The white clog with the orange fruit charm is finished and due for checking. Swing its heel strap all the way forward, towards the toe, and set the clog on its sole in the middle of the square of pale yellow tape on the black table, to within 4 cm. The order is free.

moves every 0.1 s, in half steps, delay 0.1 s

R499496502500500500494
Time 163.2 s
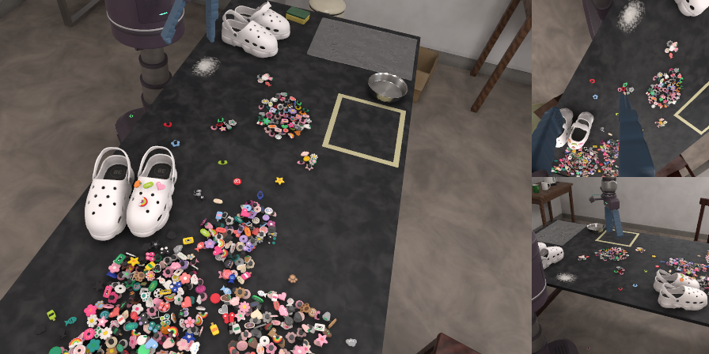C550 R474670522500600501589500546116e453547555

R496500499498498499500
R493504491496494500489
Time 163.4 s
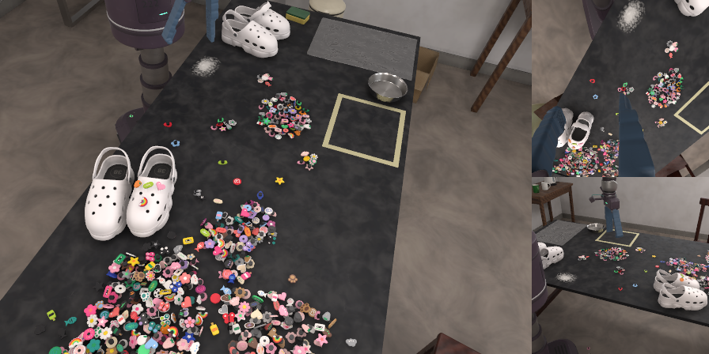C550 R474670522500600501589500546110e453547555

R487510480493488501500
R483516467490484503493
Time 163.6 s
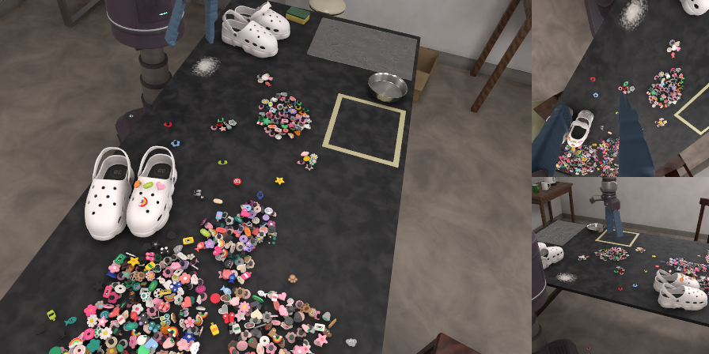C550 R473671520499600499587501549102e453548555

R476520458486478503500
R471524448481472503493
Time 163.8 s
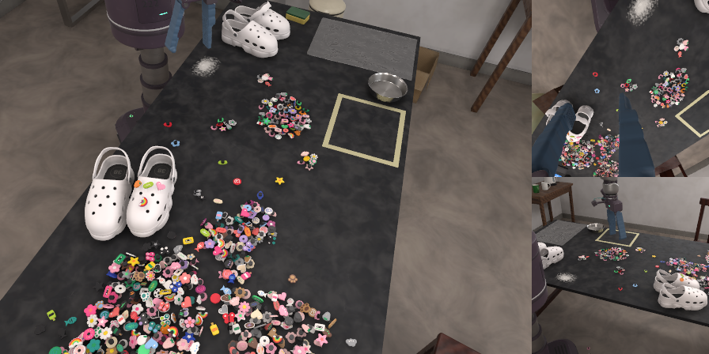C550 R471674516499600496584504555096e452549553

R471522443479470504500
R469520442478472506493
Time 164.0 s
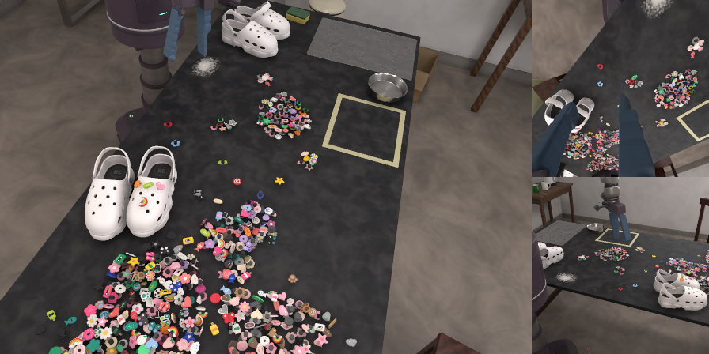C550 R468677510498599489577508563089e451551552

R472518441475472507500
R472520441477472508493
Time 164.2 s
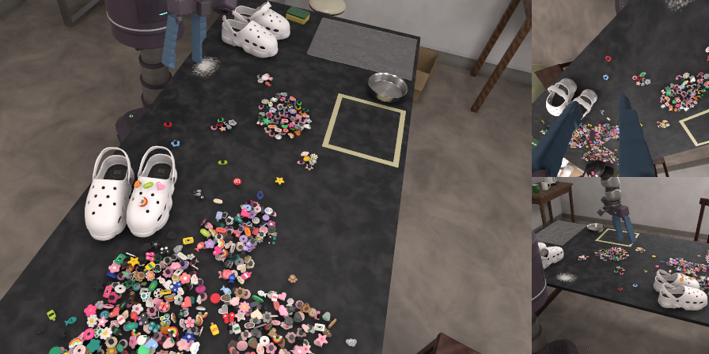C550 R465679504497598482570515570082e451554550

R471522443479472509500
R471524443477472510493
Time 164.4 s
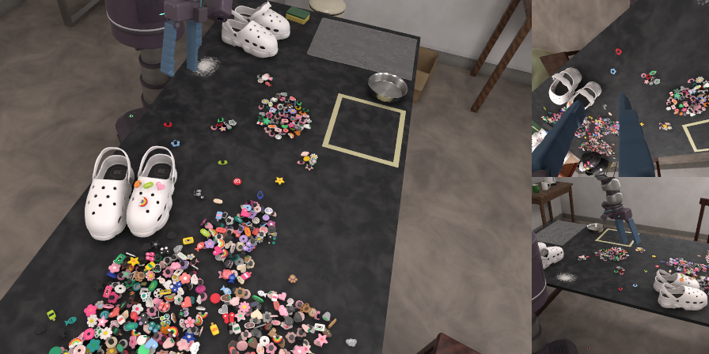C550 R462682497497597474561522576075e451556549

R468528444476472512500
R471532443478472513493
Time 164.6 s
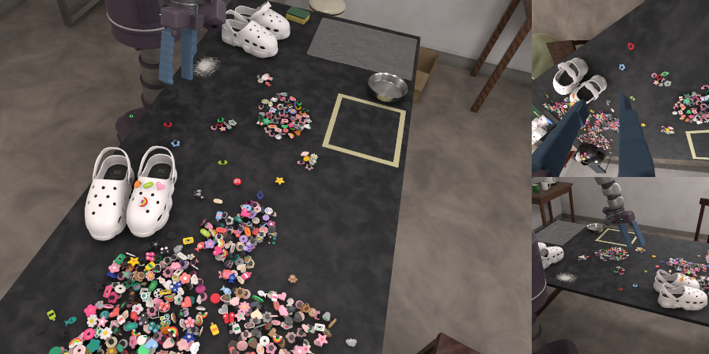C550 R459686491496594467552531580069e452560548

R472538441478474513500
R471544443478474513500
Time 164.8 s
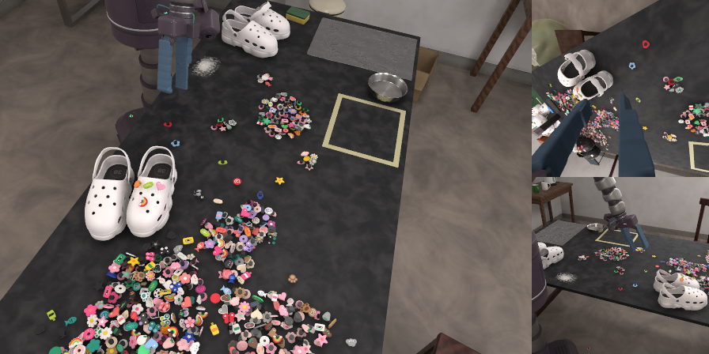C550 R455690485495592460542538582062e453565547

R479532461483480510500
R491514484
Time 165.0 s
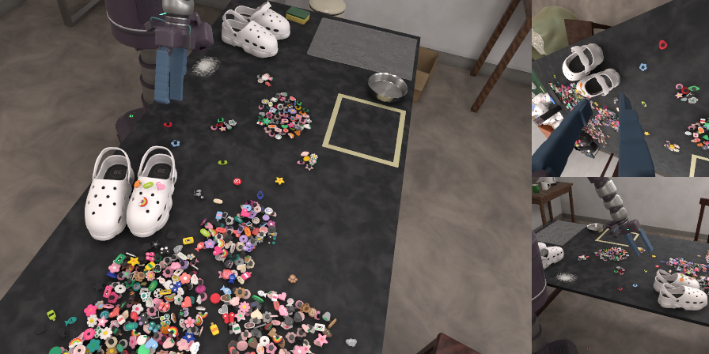C550 R453695479495588454532545583062e456572545

hold
R500494500496500500500
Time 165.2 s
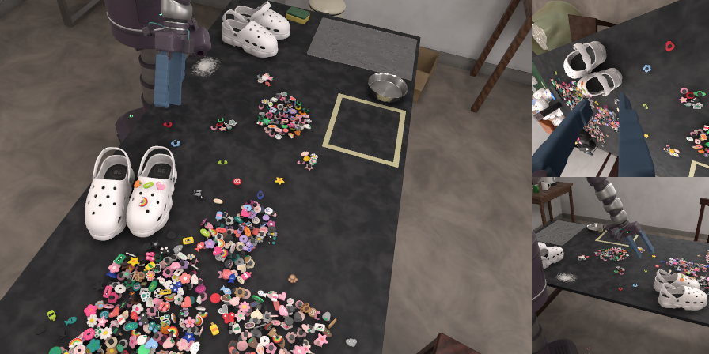C550 R452696478495587452530547583062e457576546

R498494499
hold
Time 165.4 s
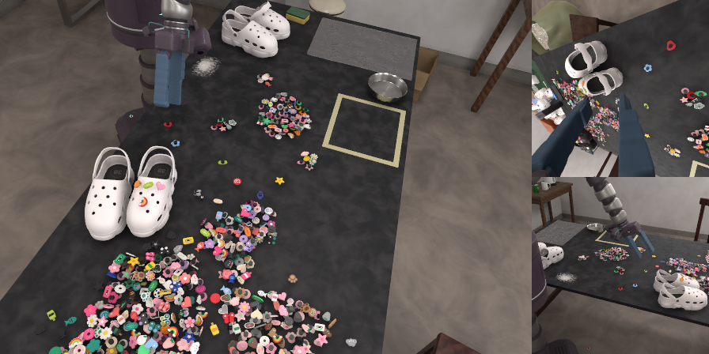C550 R452696478495587451530548582062e458576547

hold
R500496500
hold
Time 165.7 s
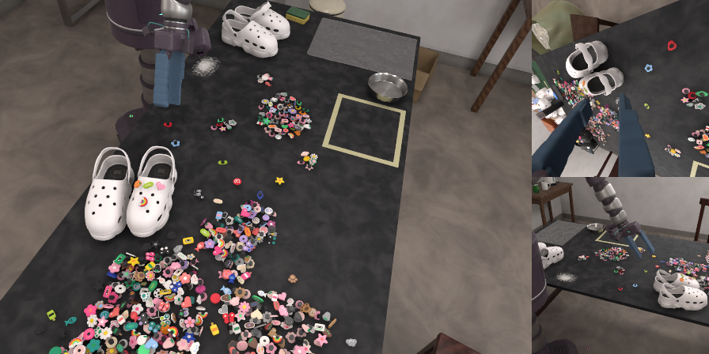C550 R452696477494587451530549582062e458576547

R497496501e503504503
Re504504501
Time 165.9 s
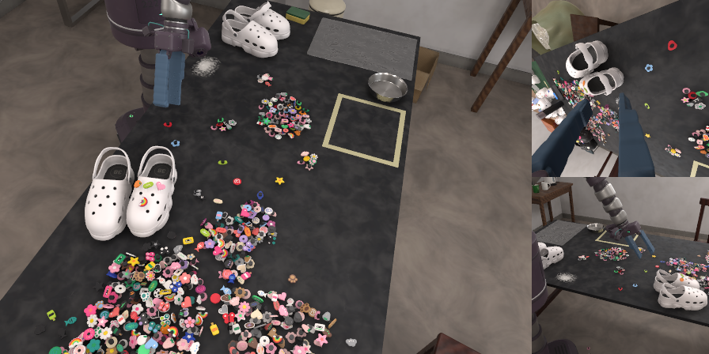C550 R452696477494587451530549582062e458576547

Re502504501
R497498501e504502501
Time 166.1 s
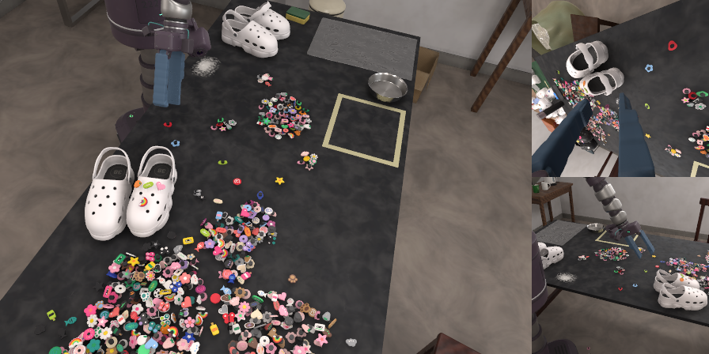C550 R452696477495587451530549582062e458577547

Re504504500
R493510491497496503493
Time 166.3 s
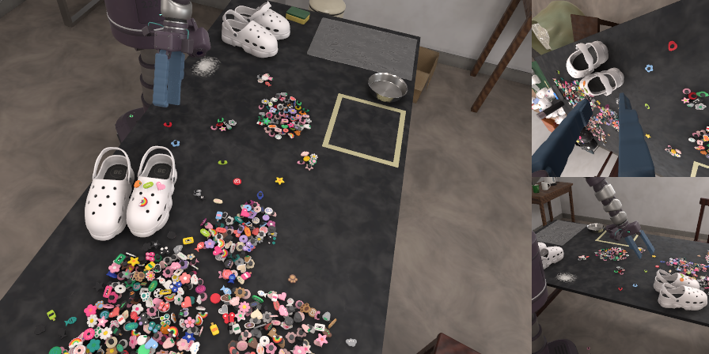C550 R452696477495587451530549582062e458577547

R483536467489486511500
R475556454485480516500
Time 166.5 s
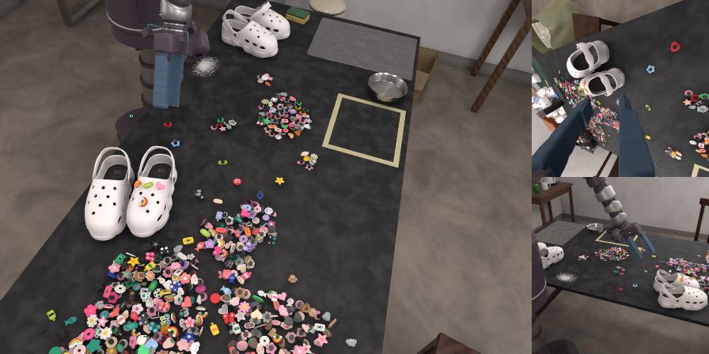C550 R451698475494586449527551582056e458578547

R475558455484478513500
R477548467487482512500e478586506
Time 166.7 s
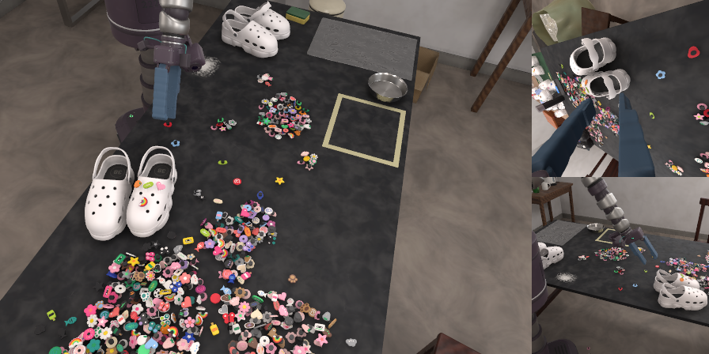C550 R448705470493583444517556581055e459588546

R486530475489488506500e484536470
R491520486491492505500
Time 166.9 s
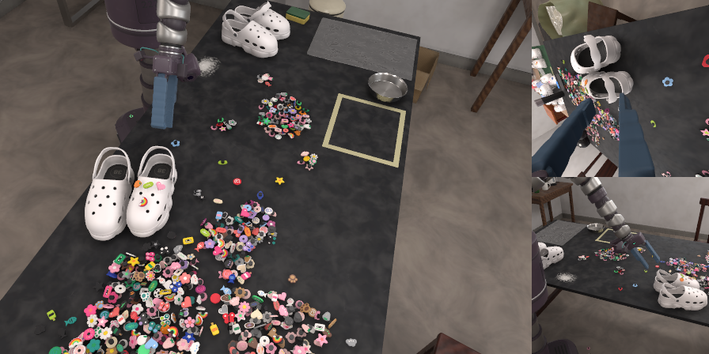C550 R447709467493581441511559580055e457596547

R487516495
Re485484451
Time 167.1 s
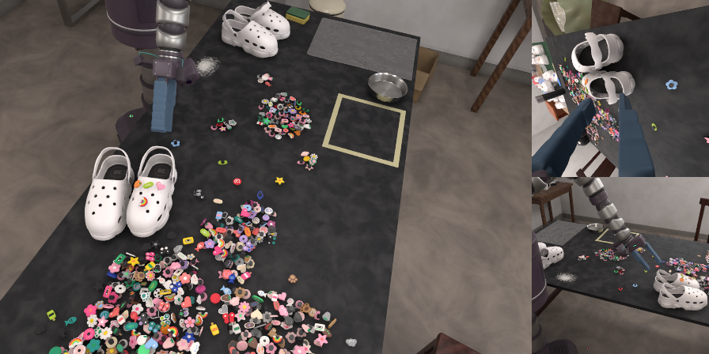C550 R446712465493579439508561579055e456598544

R502494501
hold
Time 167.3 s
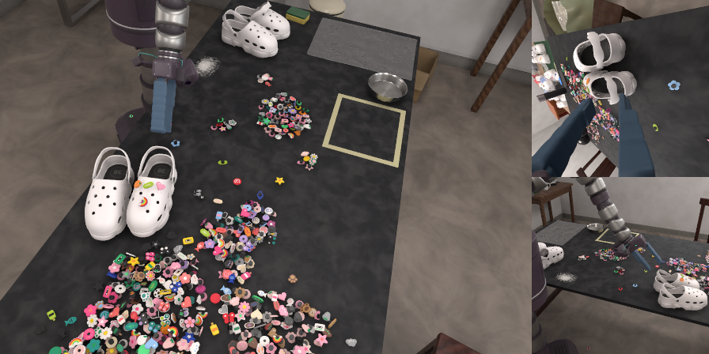C550 R446711464494579439508562578055e456597541

hold
hold
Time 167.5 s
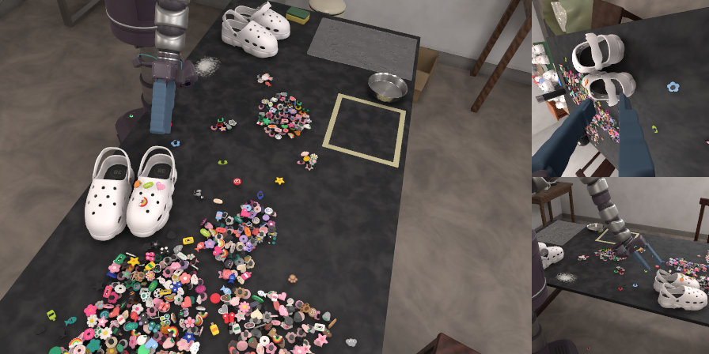C550 R446712465494579439508562578055e455596538

R499496504
hold
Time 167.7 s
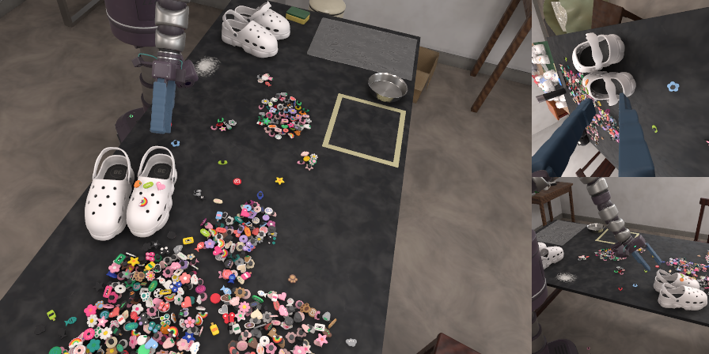C550 R446712465494579439508562578055e455596538

R494500500500496496500
R493506497500492489500
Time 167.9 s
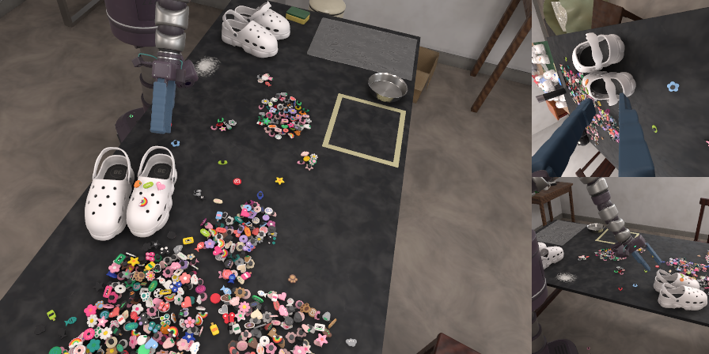C550 R446712465494579439507562578055e455596538

R494518493502488484500
R497526486501486481500
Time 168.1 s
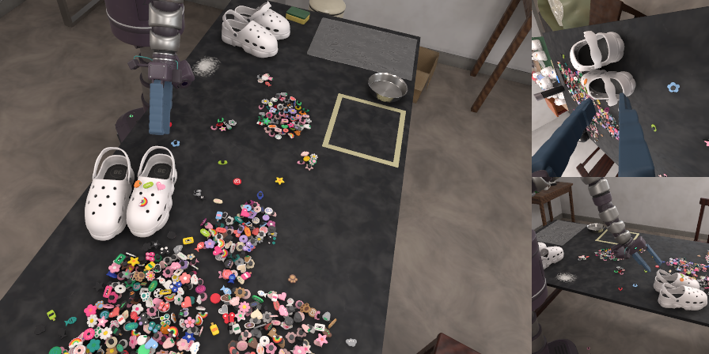C550 R445713464500579439507561579055e451596535

R497534480501490486500
R502532473499494491500
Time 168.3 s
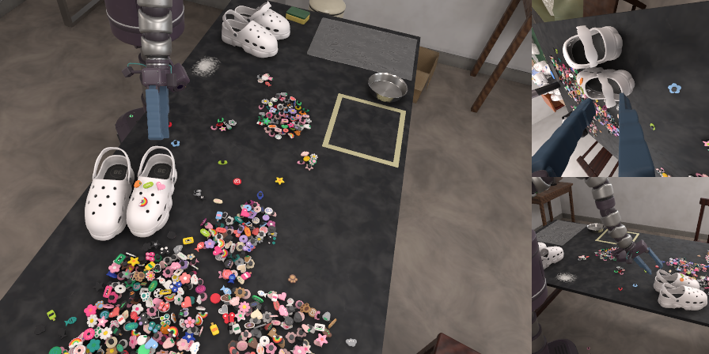C550 R444717462508579440508560580055e442597529

R506520470
R500506472
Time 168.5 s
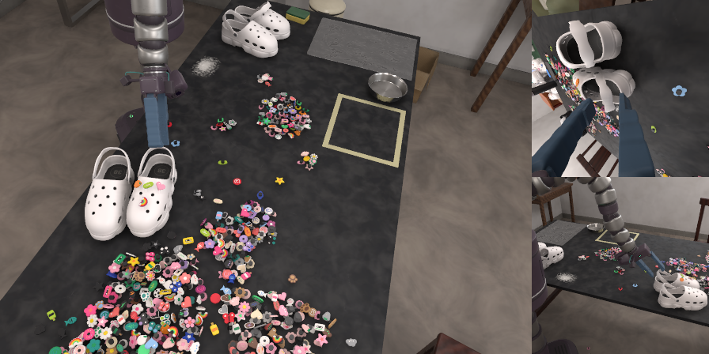C550 R445721459510579440507560580055e438601526

R500486474501500498500
R499474476503500499500
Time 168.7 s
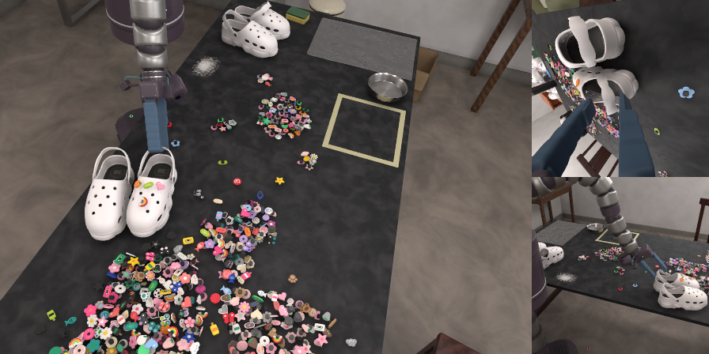C550 R445721456511579440507560580055e436603524

R498468478504500500500
R500464474507500499500
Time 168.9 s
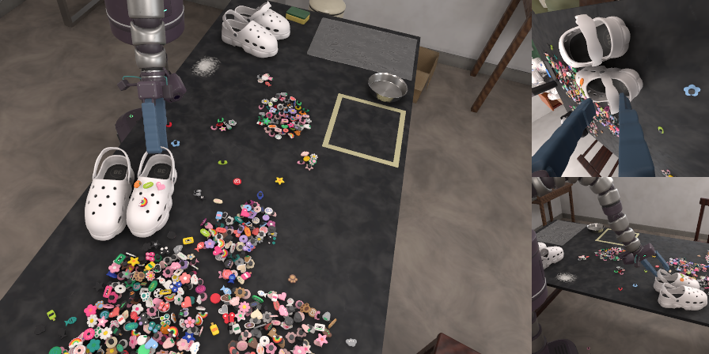C550 R445719453511580441508558581055e435601523

R499464470509500499500
R499466465507500499500
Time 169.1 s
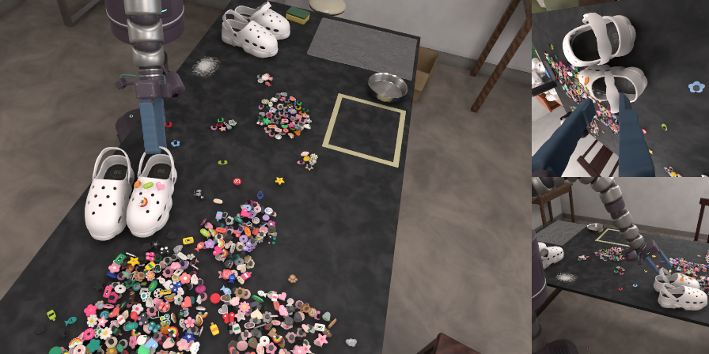C550 R445715450511582444508556583055e433598521

R500474468507500499500
R499480471507500499500
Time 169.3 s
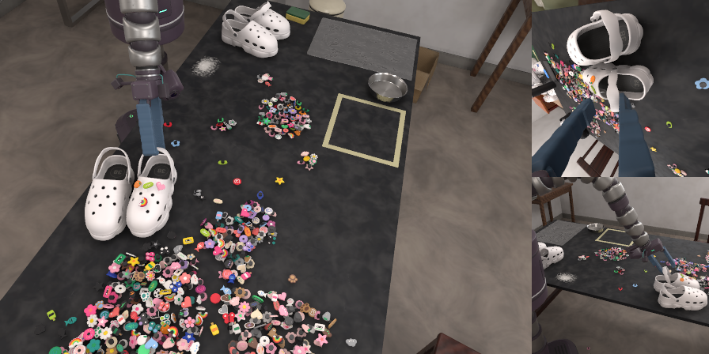C550 R444712446512584447508553584055e430595519

R498484473504500500500
R495486470506502502500
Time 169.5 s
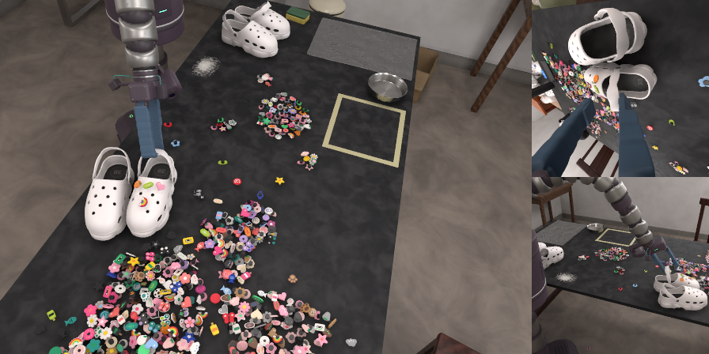C550 R444711445513585449508550586055e427595518

R487486462506502502500
R486492455506502502500
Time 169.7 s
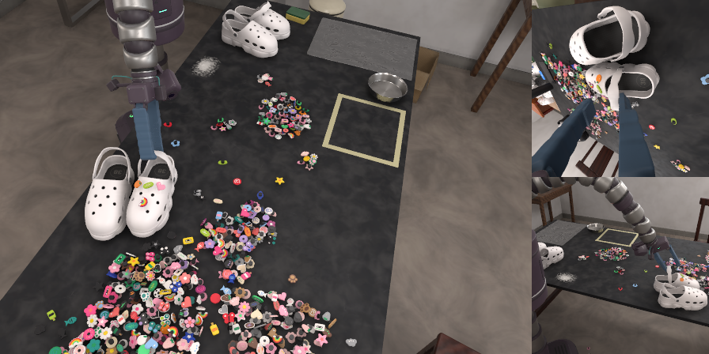C550 R444710441512587451509548587055e427595517

R492494445507502503500
R496502440509502504500e515550463
